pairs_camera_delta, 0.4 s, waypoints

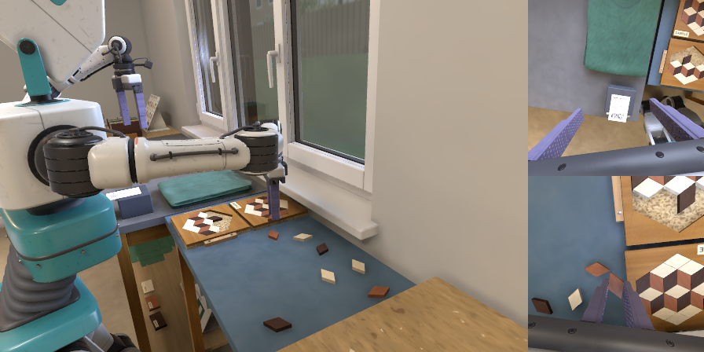R 31 114 1044, 7 94 33, -22 -31 93, 28. L -459 -187 1210, 6 94 33, 69 19 -69, 128. Base. Camera 505, -6 -94 -33

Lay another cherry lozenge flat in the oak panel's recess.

R: position x=-141 y=+0 z=+35 rotation rx=-1.1 ry=-9.6 rz=-3.2 grip=-28 | base forward=+0 left=+0 turn_left=+0.0
